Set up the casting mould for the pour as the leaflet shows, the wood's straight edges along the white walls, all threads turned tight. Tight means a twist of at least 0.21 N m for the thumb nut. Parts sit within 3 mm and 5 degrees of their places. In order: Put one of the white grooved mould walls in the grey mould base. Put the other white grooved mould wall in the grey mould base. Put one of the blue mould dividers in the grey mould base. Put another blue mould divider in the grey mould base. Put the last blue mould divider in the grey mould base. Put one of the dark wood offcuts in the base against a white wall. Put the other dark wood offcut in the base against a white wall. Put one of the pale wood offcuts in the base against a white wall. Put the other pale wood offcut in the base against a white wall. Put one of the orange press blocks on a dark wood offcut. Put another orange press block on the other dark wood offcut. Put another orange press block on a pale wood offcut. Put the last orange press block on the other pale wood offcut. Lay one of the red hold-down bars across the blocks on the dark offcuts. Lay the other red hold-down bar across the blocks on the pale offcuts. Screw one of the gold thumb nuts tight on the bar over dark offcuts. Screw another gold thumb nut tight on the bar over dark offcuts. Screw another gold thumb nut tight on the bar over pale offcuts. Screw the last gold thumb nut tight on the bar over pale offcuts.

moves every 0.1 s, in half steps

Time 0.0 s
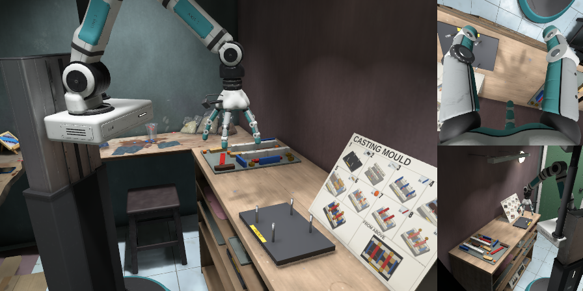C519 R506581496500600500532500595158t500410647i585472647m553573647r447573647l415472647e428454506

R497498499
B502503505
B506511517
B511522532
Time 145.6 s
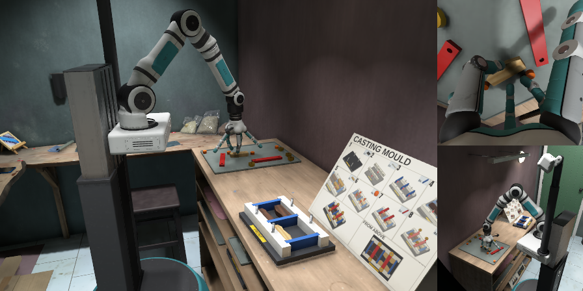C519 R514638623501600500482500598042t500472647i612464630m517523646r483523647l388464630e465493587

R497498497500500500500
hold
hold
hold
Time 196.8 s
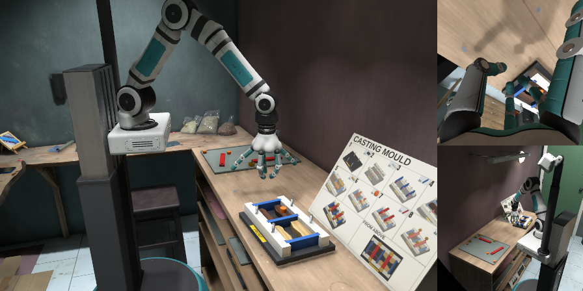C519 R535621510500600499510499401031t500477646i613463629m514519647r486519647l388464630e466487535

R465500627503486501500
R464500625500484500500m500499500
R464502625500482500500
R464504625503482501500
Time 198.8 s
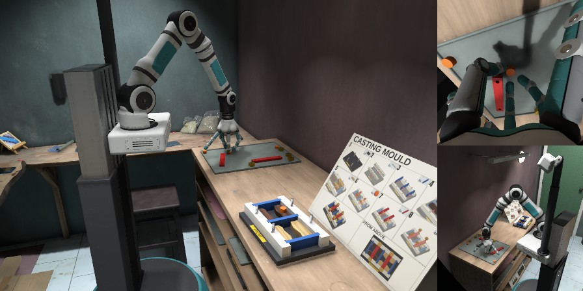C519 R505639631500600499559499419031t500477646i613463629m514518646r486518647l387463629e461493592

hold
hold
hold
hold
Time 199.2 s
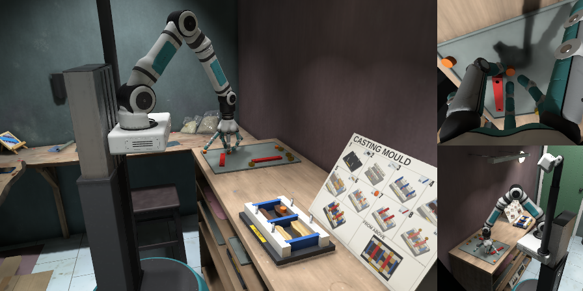C519 R505639631500600500559499419031t500477646i613463629m514518646r486518647l387463629e461493592

hold
R501498496
hold
hold
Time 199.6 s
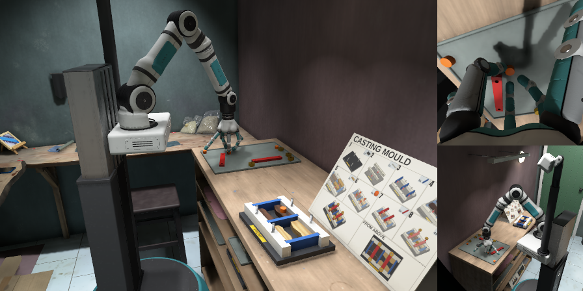C519 R505639631500600500559500419031t500477646i613463629m514518646r486518647l387463629e461493592

R497498499
hold
R497502499
R499506498
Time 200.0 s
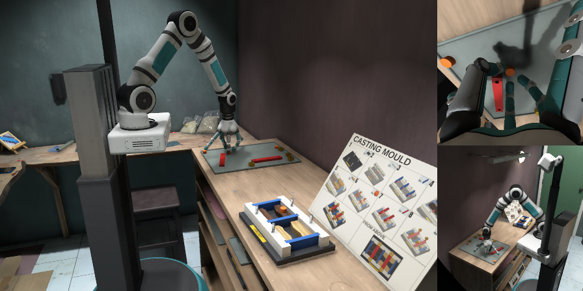C519 R505640631500600500559500419031t500477646i613463629m514518646r486518647l387463629e461493592

R499510498
R499512498
R497514497
R497514497
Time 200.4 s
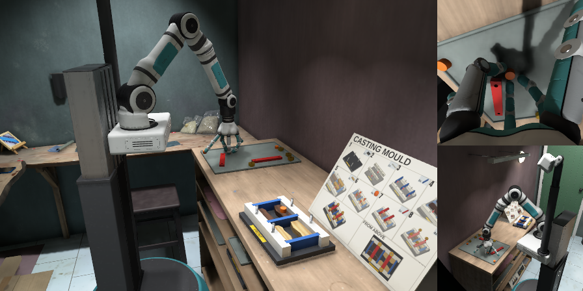C519 R505643631500600499559500419031t500477646i613463629m514518646r486518647l387463629e463495593

hold
R499500498
R499498498t500501500m499499500r502498499
Rt500504500m497496500r504496499
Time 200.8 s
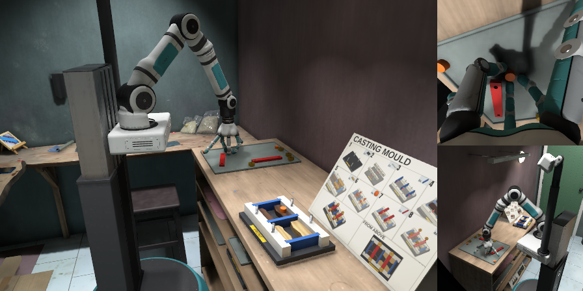C519 R505644631500600500559500419029t500477646i613463629m513518647r487518647l387463629e463496593

Rt500504500r504496500
Rt500504500m497496500r503496500
Rt500504500m497496500r503496500
Rt500504500m497496500r503496500
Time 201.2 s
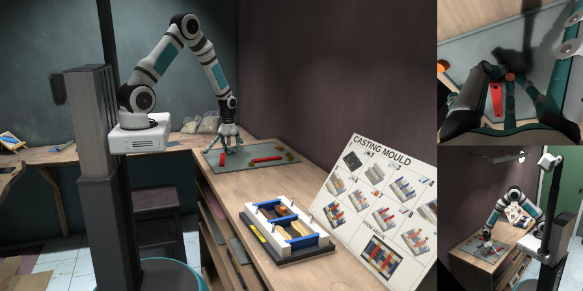C519 R505644631500600500559500419018t500482647i613463629m510513647r491513647l387463629e463496593

Rt500505500m496496500r503496500
Rt500502499m498498499r501498499
Ri498501502r501498498l502501502
Ri497501503l503501503
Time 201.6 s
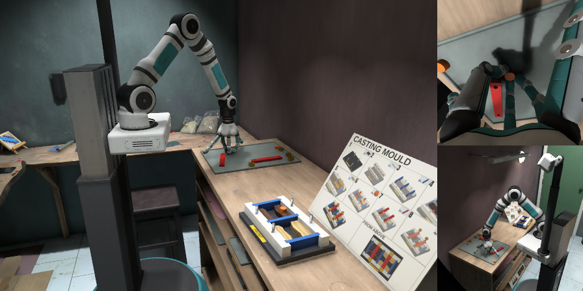C519 R505644631500600500559500419017t500482647i612464630m509513647r491512647l388464630e463496593

Rl504501503
Ri498501502r501499499
hold
R499494496i499500501m499499499l503501502
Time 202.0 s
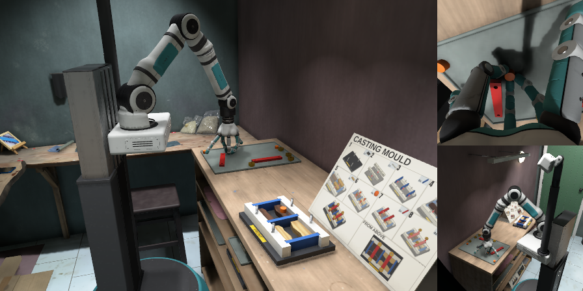C519 R505644631500600500559500419017t500482647i610465632m509513647r491512647l392465633e463496593

R501470485
R503446467
R509440431
R516446397
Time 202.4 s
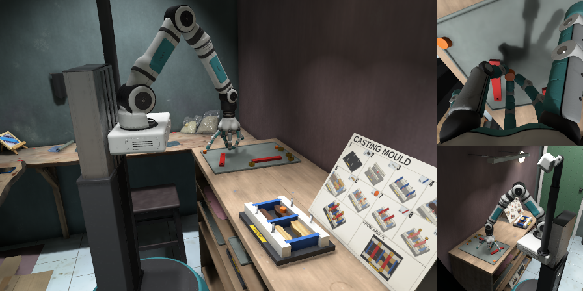C519 R507633620500600500559500419017t500482647i609465633m509513647r491513647l394465634e460489586

R518456379
R519466374
R520474372498498501500
R519478370
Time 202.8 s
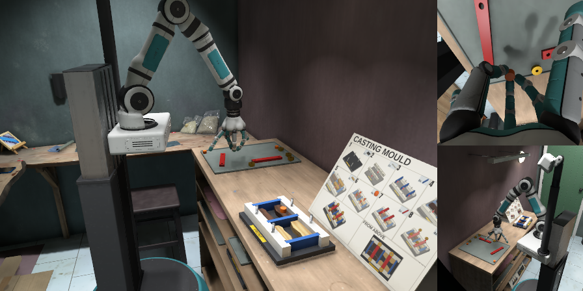C519 R511627596500600501559500419017t500482647i609465633m509513647r491513647l394465634e456482570

R519482370
R519484370
R519486370
R521488367
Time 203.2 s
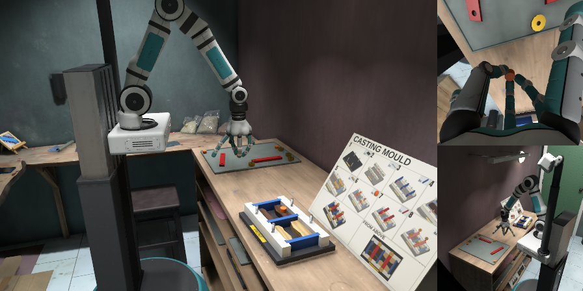C519 R515623564500600501559501420017t500482647i609465633m509513647r491513647l394465634e454479558

R521492367
R521492367
R521494367498498501500
R521496367
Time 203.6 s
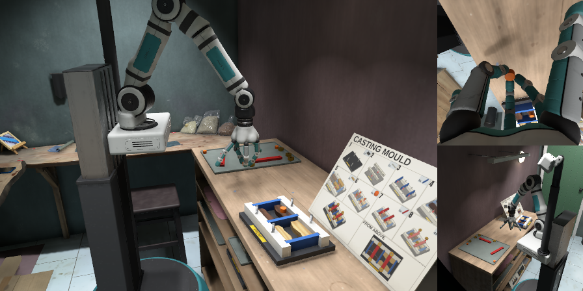C519 R519622536500600501560501420017t500482647i609465633m509513647r491513647l394465635e456479547

R521498369m500498499
R519498370
R521500369
R521502367497498499500
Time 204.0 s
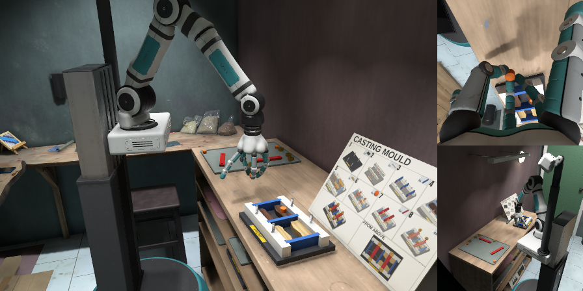C519 R523621511500600501560501420017t500482647i609465633m510513647r491513647l394465635e460483535

R521506367
R519510370
R519514374
R518518383
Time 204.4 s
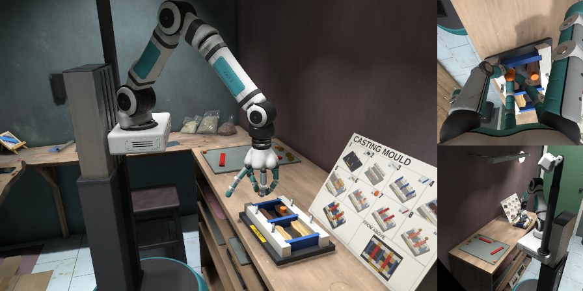C519 R527624482500600501561501421017t500482647i609465633m510512647r491513647l394465635e465491522

R513528412
R508534446
R504522475
hold
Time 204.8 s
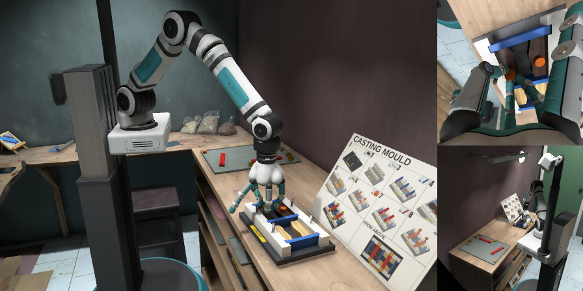C519 R530630468500600501561500421017t500482647i609465633m510512647r491513647l394465635e469498514

hold
hold
hold
hold
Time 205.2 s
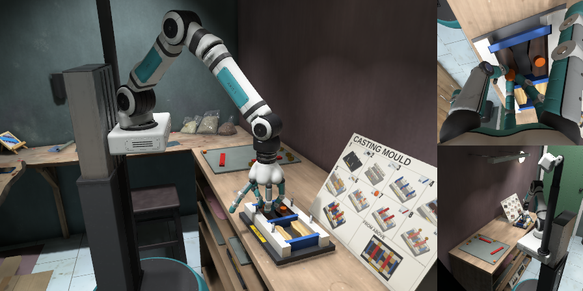C519 R530630469500600500561500421017t500482647i609465633m510512647r491513647l394465635e469498514

R499498503
R497498503
hold
hold
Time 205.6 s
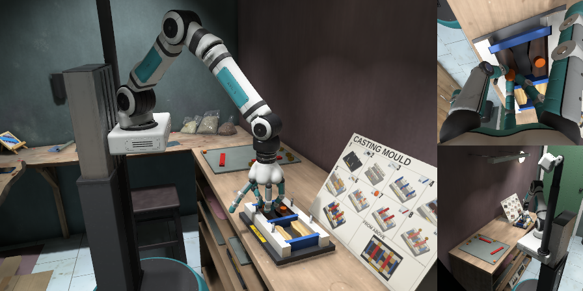C519 R529630469500600500561500421017t500482647i609465633m510512647r491513647l394465635e469498514

hold
R498500501
R500504500
R500510500
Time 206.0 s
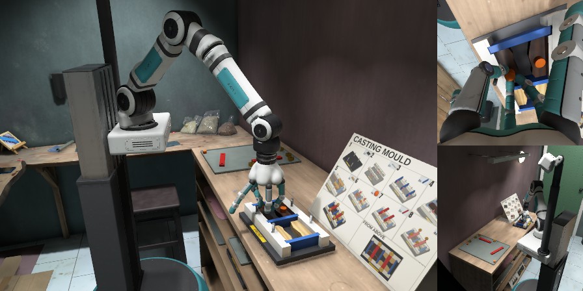C519 R530630469500600500561500421017t500482647i609465633m510512647r491513647l394465635e469498514

R498516501m498499499r501500500
R498520501
R498518501
R498510501
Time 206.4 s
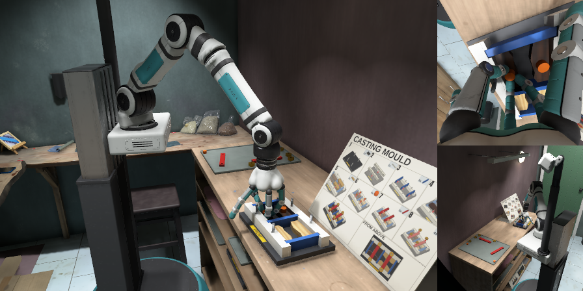C519 R530634469500600500561500421017t500483647i609465633m509513647r491513647l394465635e471501512

hold
hold
Rt500501499m500499499
Rt500499500m500499500r500499500
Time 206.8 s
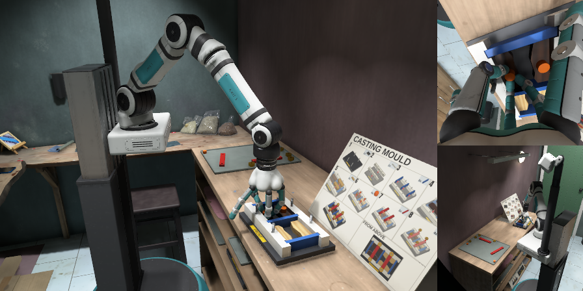C519 R530635469500600500561500421018t500482646i609465633m510513647r491513647l394465635e471501512

Rm500501500r500501500
Rt500499500m500501500r499501500
Rt500499500m501501500r499502500
Rt500499500m501501500
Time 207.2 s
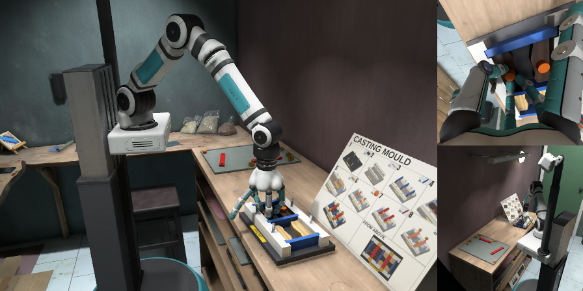C519 R530635469500600500561500421020t500481647i609465633m510514647r490514647l394465635e471501512

Ri501500499m501502500r499502500l499500499
Ri502499498r499501500l496499497
R499478503
R498446505i503499497l496499497
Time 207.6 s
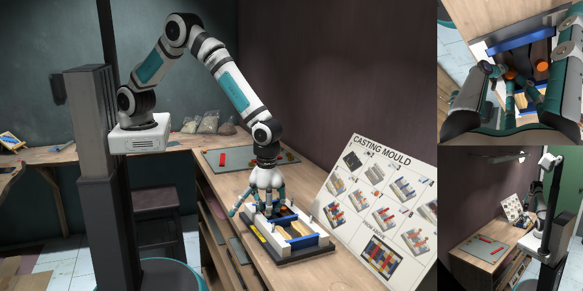C519 R530633469500600500561500421023t500481647i609464633m511515647r489516647l391465632e470500513

R503436533t500497500i504499497m502503500r498503500l497499497
R515448584m503503500r497503500l497499498
R524466621500494500500t500497500
R524480634500484500500
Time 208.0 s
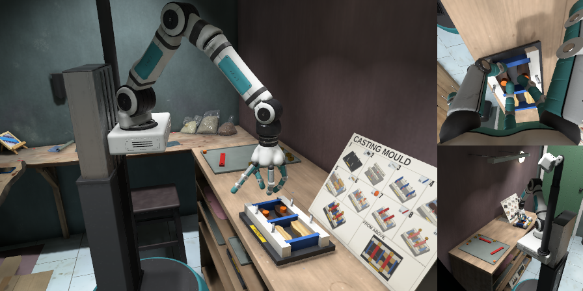C519 R533622485500600500562499422029t500478647i612464630m513518647r487518647l387463629e467492523

R524490632500478500500
R524492632500474500500
R526494631503470501500
R524498632503468501500
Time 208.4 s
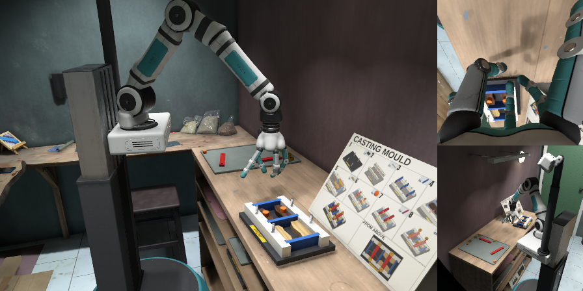C519 R540621517500600499578500437030t500477647i613464629m514519647r486519647l388463630e468488536

R524500632502468499500
R526500631502466499500
R526502631502464499500
R526504631502464499500
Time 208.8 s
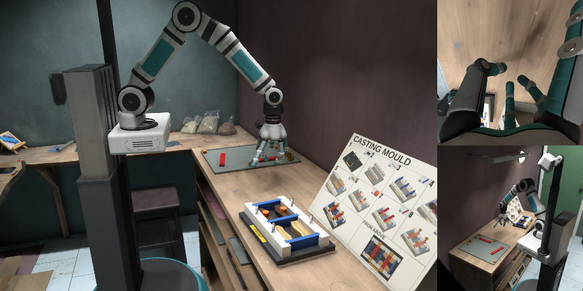C519 R546621543500600499590500457030t500477647i613464629m514519647r486519647l388463630e471489548

R526504631502462499500
R524504632502462499500
R526506631502462499500
R525508629502462499500
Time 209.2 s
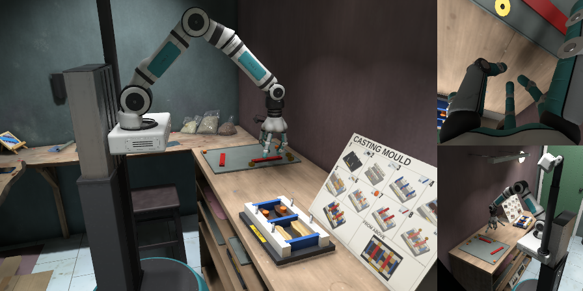C519 R553623576500600499599500488030t500477647i613464629m514519647r486519647l388463630e476493561

R525510629502462499500
R525510629502464499500
R525512629502466499500
R524514627502466499500
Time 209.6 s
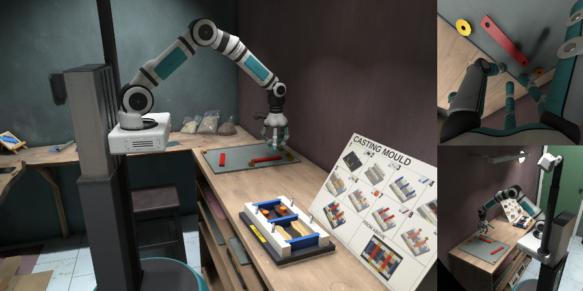C519 R559626605500600499599500516030t500477647i613464629m514519647r486519647l388463630e481502575

R524516627502468499500
R524518627502470499500
R524524625502472499500
R522530622502474499500
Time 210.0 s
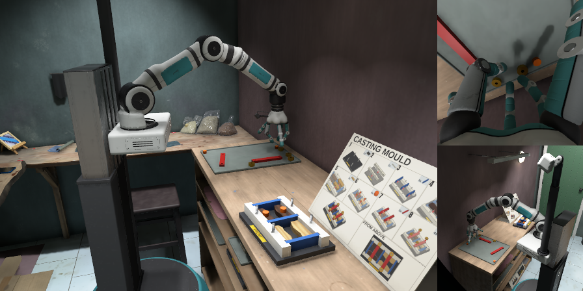C519 R565631634500600499593501538031t500477647i613464629m514519647r486519647l388463630e486517589

R519534600502480499500
R513540567502490499500
R506532536
R502514512
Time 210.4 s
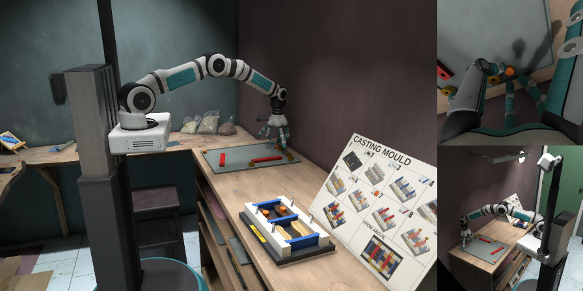C519 R568639647499600499590501544031t500477647i613464629m514519647r486519647l388463630e489534597

hold
hold
R497498497
hold
